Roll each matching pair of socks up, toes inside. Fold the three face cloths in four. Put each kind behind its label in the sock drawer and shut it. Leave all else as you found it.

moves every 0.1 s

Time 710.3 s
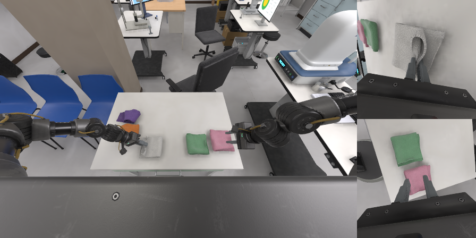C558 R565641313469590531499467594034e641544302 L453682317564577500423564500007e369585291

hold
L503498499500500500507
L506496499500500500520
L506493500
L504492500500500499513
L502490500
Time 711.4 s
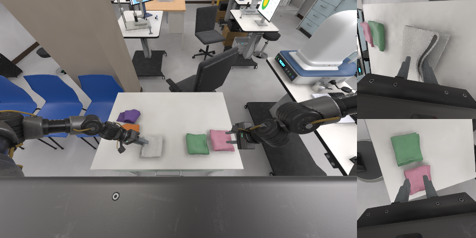C558 R565641313469590531499467594034e641544302 L454674316564577500423564500030e366581291

L490487501
L487487500
L487489500
L489492499
L494495500
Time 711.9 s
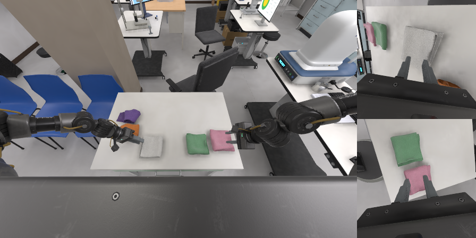C558 R565641313469590531499467594034e641544302 L448668316564577499423564500030e363576288

hold
hold
hold
L497498506500499503505
L493496513501499507514
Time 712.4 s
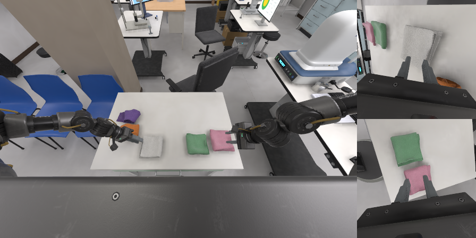C558 R565641313469590531499467594034e641544302 L447667318562578500422562500030e362575288

L489493523502499512500
L486492529502499515518
L484492534502499517500
L483493534502499517509
L483495534503499517500e520482528
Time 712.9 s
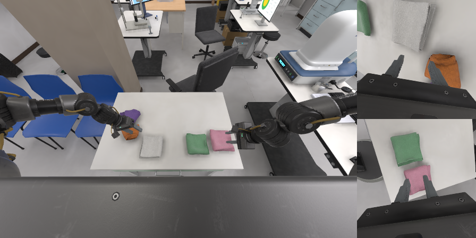C558 R565641313469590531499467594034e641544302 L439664333540591504409540500063e367568297

L482497534503499517512e522483528
L481499535503499518500e524487527
L480500536503500518512e525490525
L479500537503500518500
L478500537503500517512
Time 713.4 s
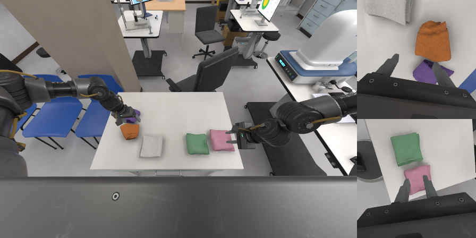C558 R565641313469590531499467594034e641543302 L429663350512599508401512500093e379562310

L479500537503499517500
L481501537503499517507
L484505536503500516500
L487509534503501514503
L490512527502501512500
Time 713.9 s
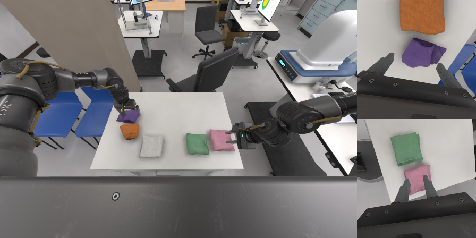C558 R565641313469590531499467594034e640543302 L420665368487598513401487500109e394561321

L493512520502500509500
L496509510
hold
hold
hold
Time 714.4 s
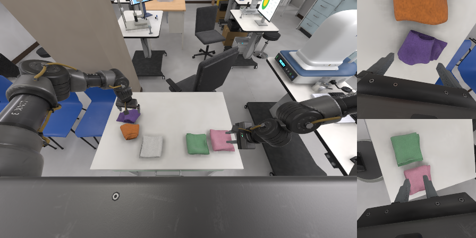C558 R565641313469590531499467594034e641543302 L419668372481597514402481500109e401564324

hold
L499503500499500501500
L498507499
L498512498498499501500
L498516498498498501500
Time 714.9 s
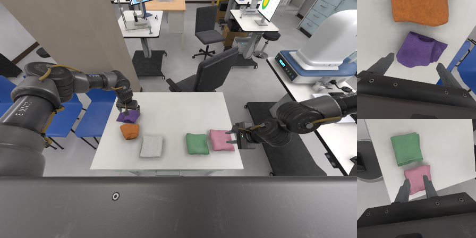C558 R565641313469590531499467594034e641543302 L418671371480597512402480499109e403566324

L499518499
L499518499499499501500
L499518499
L500517500500500500500
L499515500500500497500
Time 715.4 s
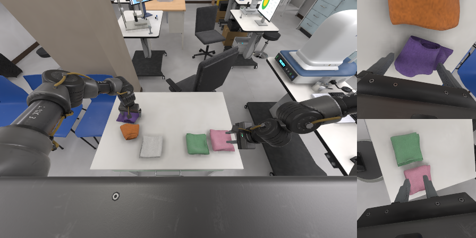C558 R565641313469590531499467594034e641543302 L418679371479597510402479498109e407573325

L496512500500500494500
L494508499500500494500
L495505500501500495500
L497502500
L499501500500500498500
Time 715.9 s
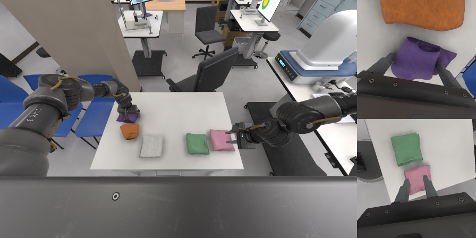C558 R565641313469590531499467594034e641543302 L416683371486599510401487498109e403575322

hold
hold
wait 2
L500502500
L500504500
L500505499
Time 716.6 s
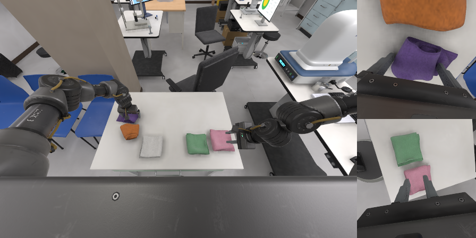C558 R565641313469590531499467594034e641543302 L416684371487599510401487498109e403576322

L500503500
L500500500
hold
hold
hold
hold
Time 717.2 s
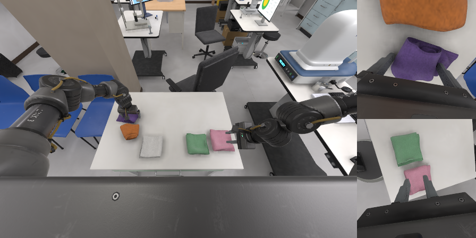C558 R565641313469590531499467594034e641543302 L416684371487599510401487498109e403576322

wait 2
L499500500500500500497
L498500500500500501500
L496501500
L495501499500500502497
L494501499500500502497
L493501499
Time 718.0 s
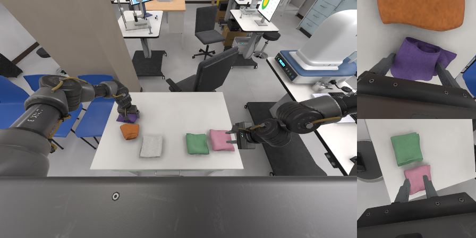C558 R565641313469590531499467594034e640543302 L415684371486598510401486498104e403576322

L492501500500500503497
L492501500
L492501500500500504497
L492501500500500504500
L492501500500500504497
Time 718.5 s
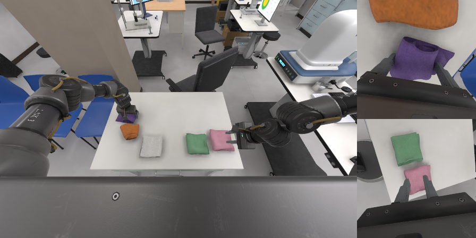C558 R565641313469590531499467594034e640543302 L413684371483598510402483499099e403576323

L491501500500500504500
L492501500500500505497
L492501500500500505500
L493501500500500506497
L491501499500500506500
